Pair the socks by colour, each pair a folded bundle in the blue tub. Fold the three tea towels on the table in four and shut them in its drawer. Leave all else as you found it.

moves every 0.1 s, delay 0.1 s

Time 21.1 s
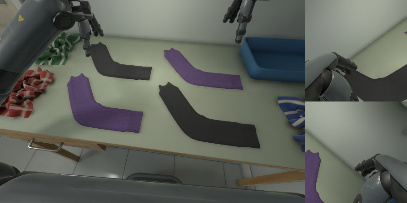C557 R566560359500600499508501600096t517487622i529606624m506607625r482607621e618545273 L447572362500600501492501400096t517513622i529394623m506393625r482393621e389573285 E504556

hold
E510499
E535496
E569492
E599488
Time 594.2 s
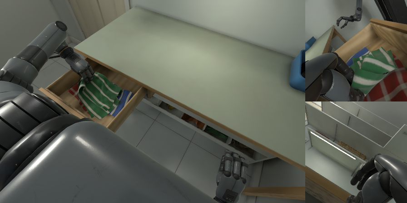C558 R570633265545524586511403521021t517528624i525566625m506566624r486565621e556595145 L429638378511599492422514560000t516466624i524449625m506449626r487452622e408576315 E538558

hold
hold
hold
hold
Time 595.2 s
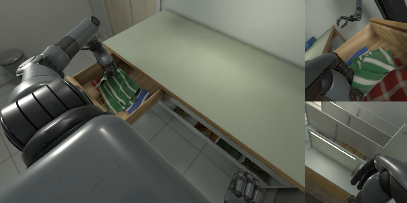C558 R573633258552524582513403520021t517528624i525566625m506566624r486565621e548595140 L441640386511599491427514567000t516466624i524449625m506449626r487452622e418577325 E543557

L494511508
L495511508
L496511508
L496511508
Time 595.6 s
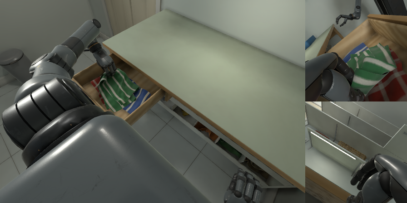C558 R573633258552524582513403520021t517528624i525566625m506566624r486565621e548595140 L438645389511599490427514567000t516466624i524449625m506449626r487452622e425578329 E543557

L497509505
L498506503
L499503501
hold
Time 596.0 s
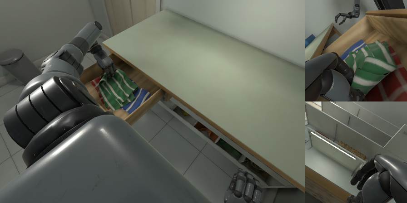C558 R573633258552524582513403520021t517528624i525566625m506566624r486565621e548595140 L437648391511599490427514567000t516466624i524449625m506449626r487452622e430578332 E543557

hold
hold
L499499501t504471488i499515493m500509494r500499500
L497499502t502486495i500501499m500497498r499490501
L495497505t501505499i501486500m500489499r498481500
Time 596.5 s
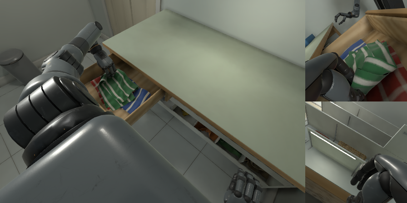C558 R573633258552524582513403520021t517528624i525566625m506566624r486565621e548595140 L437647391510599491427514567000t516466624i524449625m506449626r487451622e430578333 E543557

L493494507t500512500i502482501m500485500r498481500
L493491507t500516500i502483500m500487499
L493489506t500510500i501490499m500489499r499494499
L493488504t500503500i500497499m500494499
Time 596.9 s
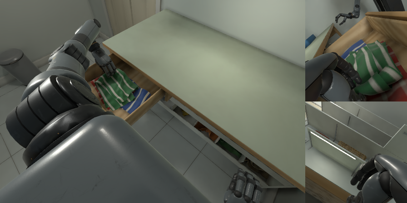C558 R573633258552524582513403520021t517528624i525566625m506566624r486565621e548595140 L434645393511599491427514567028t517476624i526430625m506433625r485431622e437574338 E543557

L495487503m500497500
L496488502
L498488501
L498488500
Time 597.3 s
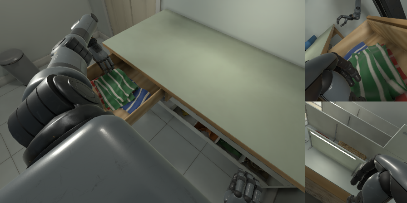C558 R573633258552524582513403520021t517528624i525566625m506566624r486565621e548595140 L432639395511599491427514567032t517477624i526429625m506429624r485429621e435572338 E543557

L498487499
L499487499
L498487499
L498486499
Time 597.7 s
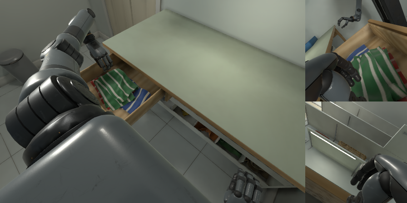C558 R573633258552524582513403520021t517528624i525566625m506566624r486565621e548595140 L431634395510599491427514567032t517477624i526429625m506429624r485429621e429571335 E543557

L498487499e490492496
L498486499e490490497
L498486498e490492496
L498486498e491494496
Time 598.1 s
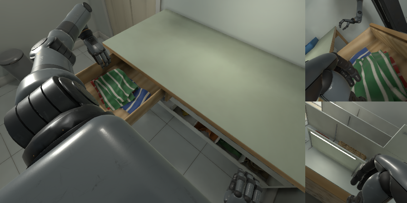C558 R573633258552524582513403520021t517528624i525566625m506566624r486565621e548595140 L430628394510599491427514567032t517477624i526429625m506429624r485429621e425568334 E543557

L498486498e491492496
L499489499
L499493499
hold
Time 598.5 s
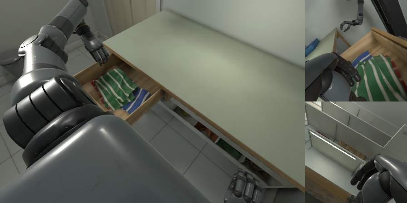C558 R573633258552524582513403520021t517528624i525566625m506566624r486565621e548596140 L430623394510599491427514567032t517477624i526429625m506429624r485429621e422565333 E543557

hold
hold
L501502497t500505500i500495500m500495500r499494500
L503503493501500501500t500511500i501489500m500489500r499489500e487495493
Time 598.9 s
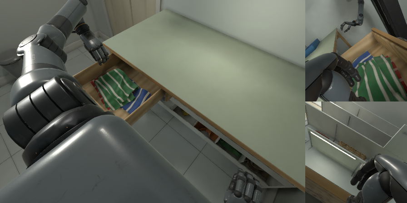C558 R573633258552524582513403520021t517528624i525566625m506566624r486565621e548595140 L430622393510599491427514567033t517478624i526428625m506428624r485428621e421565332 E543557

L504506488t500516500i501485500m500485500r499487501e480490485
L506509482501499501500t500516500i501485500m500484500r499486500e476489481
L507511480501499501500i501490500r499489500
L508510480501499501500
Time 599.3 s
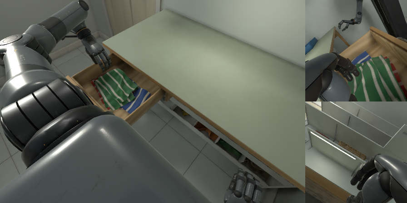C558 R573633258552524582513403520021t517528624i525566625m506566624r486565621e548595140 L433626387508599493426511567069t517496624i527411625m506410625r484412621e412561325 E543557

L508510480502499501500
L508511480502499501500
L507511481501499501500
L507511481501500502500e489500486
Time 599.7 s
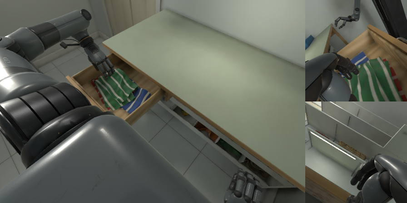C558 R573633258552524582513403520021t517528624i525566625m506566624r486565621e548595140 L436631377505600495425507566072t517498624i528409625m506408624r483409621e405558318 E543557

L508511481501500502500
L508511481501499501500
L508512482502499501500
L508512482502499502500
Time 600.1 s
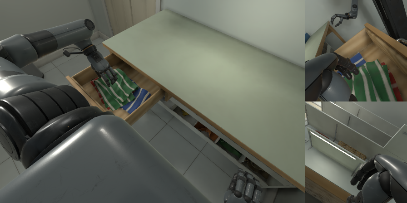C558 R573633258552524582513403520021t517528624i525566625m506566624r486565621e548595140 L440637369503600498425503566072t517498624i528409625m506408624r483409621e401558312 E543557

L508512481501499502500
L508511482501500502500
L506509487501500501500
L504505492
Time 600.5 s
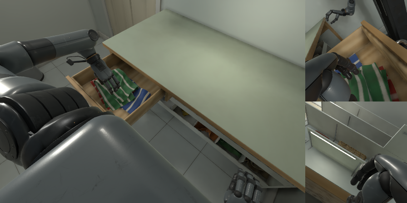C558 R573633258552524582513403520021t517528624i525566625m506566624r486565621e548595140 L442641363500600500424500565072t517498624i528409625m506408624r483409621e398558307 E543557

hold
hold
L500500500
hold
L500500500501500500500
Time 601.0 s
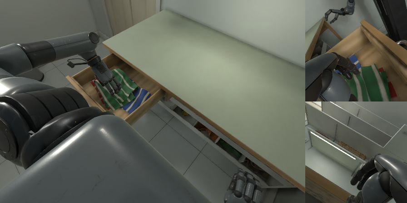C558 R573633258552524582513403520021t517528624i525566625m506566624r486565621e548595140 L443641362500600500424501565072t517498624i528409625m506408624r483409621e398558307 E543557

L502501499
L504503498501500499500
L507507497502500498500
L509510496504500497500e498501496
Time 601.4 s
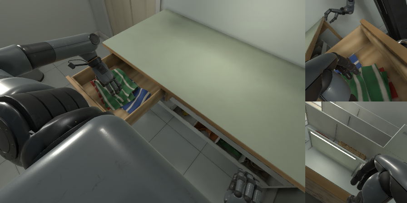C558 R573633258552524582513403520021t517528624i525566625m506566624r486565621e548595140 L444643361502600502424500565072t517498624i528409625m506408624r483409621e397559306 E543557

L507511495504500497500e498503495
L504511496503500497500
L502513498502500498500
L501514500
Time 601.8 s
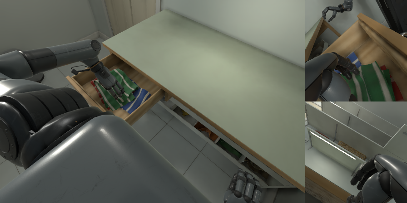C558 R573633258552524582513403520021t517528624i525566625m506566624r486565621e548596140 L447649360506600507424500565072t517498624i528409625m506408624r483409621e397561304 E543557

L500510500
L500506500
L500503500
hold
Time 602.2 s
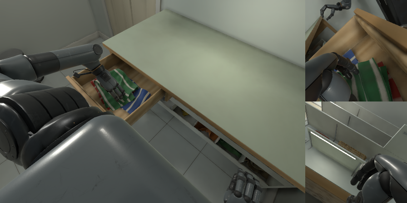C558 R573633258552524582513403520021t517528624i525566625m506566624r486565621e548596140 L447652360506600507424500565072t517498624i528409625m506408624r483409621e397563305 E543557

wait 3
L500501500t500501500
hold
L500502500
L500502500
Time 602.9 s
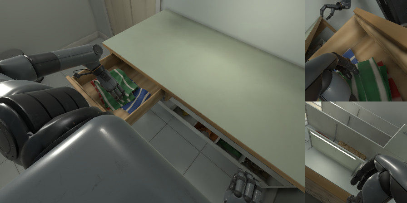C558 R573633258552524582513403520021t517528624i525566625m506566624r486565621e548596140 L447652360506600507424500565073t517498624i528409625m506408624r483409621e397563305 E543557

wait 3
Lt501500499
Li500499500
hold
hold
L500501499
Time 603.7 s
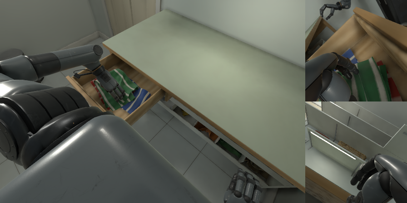C558 R573633258552524582513403520021t517528624i525566625m506566624r486565621e548596140 L447652360506600507424500565073t517498623i528409625m506408624r483409621e397564305 E543557

L499501498500501500500t500499501
L497500497500503500500
L496500497500504500500m500501501
L496501497500504500500
L496501497500503500500
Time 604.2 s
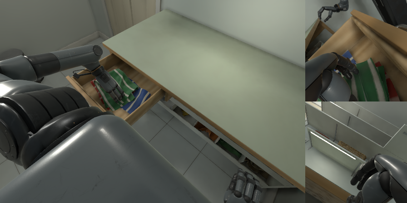C558 R573633258552524582513403520021t517528624i525566625m506566624r486565621e548596140 L445652359506600507427500568073t517498624i528408625m506409625r483409621e397563304 E543557

L497500497500502500500
L498500498500502500500
Lm500500499
hold
